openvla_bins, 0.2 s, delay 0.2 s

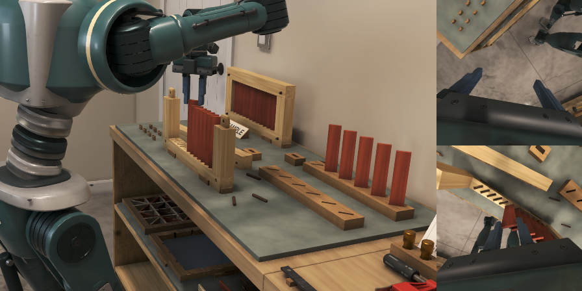R -65 -123 1461, -4 96 28, 94 13 -32, 31. L -417 -262 1627, -4 96 27, -44 23 -87, 110. Base. Camera 484, 4 -96 -27

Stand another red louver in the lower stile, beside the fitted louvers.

128 129 128 128 128 128 0 128 128 128 128 128 128 255 128 128 128
